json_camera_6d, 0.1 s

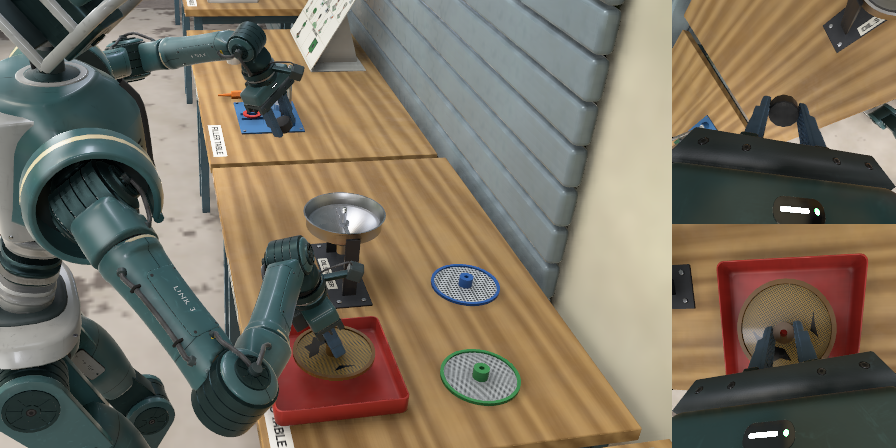R -4 200 1358, 32 71 62, 40 49 -77, 26. L -111 -210 1705, 30 69 66, -54 69 -48, 37. Base. Camera 941, 6 -86 -52
{"right": {"position": [-0.004, 0.200, 1.358], "rotation": [0.858, -0.498, 0.129, 0.402, 0.492, -0.773], "gripper": 0.026}, "left": {"position": [-0.111, -0.210, 1.705], "rotation": [0.788, 0.215, -0.577, -0.540, 0.692, -0.480], "gripper": 0.037}, "base": [0.000, 0.000, 0.000]}

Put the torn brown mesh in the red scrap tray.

{"right": {"position": [-0.005, 0.207, 1.362], "rotation": [0.858, -0.498, 0.129, 0.402, 0.492, -0.772], "gripper": 0.001}, "left": {"position": [-0.112, -0.210, 1.704], "rotation": [0.788, 0.215, -0.577, -0.540, 0.692, -0.480], "gripper": 0.026}, "base": [0.000, 0.000, 0.000]}
